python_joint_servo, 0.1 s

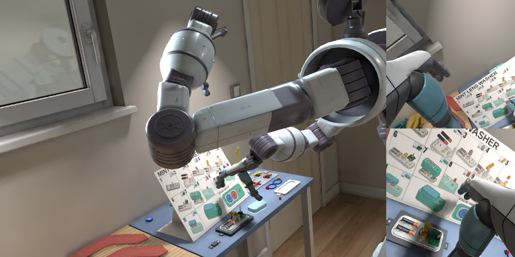R joints 58 17 -79 120 8 -104 86, 489 134 110, 3 4 -100, 100 -7 3, 119, tips 21 -43 131, 29 158 131, 6 157 133. L joints 86 60 -34 131 74 -109 55, 536 272 560, 0 0 -100, -100 0 0, 119, tips 22 14 152, 30 -130 154, 6 -130 154. Torso joints 533. Base. Camera -348 1169 740, 69 -69 -24, -72 -68 -14
right.servo_j([1.010, 0.305, -1.387, 2.101, 0.133, -1.818, 1.506])
right.gripper.move(0.119)
right.move_thumb(0.021, -0.043, 0.131)
right.move_index(0.029, 0.158, 0.131)
right.move_middle(0.006, 0.157, 0.133)
left.servo_j([1.506, 1.056, -0.590, 2.278, 1.293, -1.895, 0.956])
left.gripper.move(0.119)
left.move_thumb(0.022, 0.014, 0.152)
left.move_index(0.030, -0.130, 0.154)
left.move_middle(0.006, -0.130, 0.154)
torso.move(0.533)
base.move(0.000, 0.000, 0.000)

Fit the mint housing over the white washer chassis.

right.servo_j([1.012, 0.304, -1.384, 2.104, 0.136, -1.823, 1.504])
right.move_thumb(0.022, -0.041, 0.134)
right.move_index(0.030, 0.158, 0.132)
right.move_middle(0.005, 0.158, 0.133)
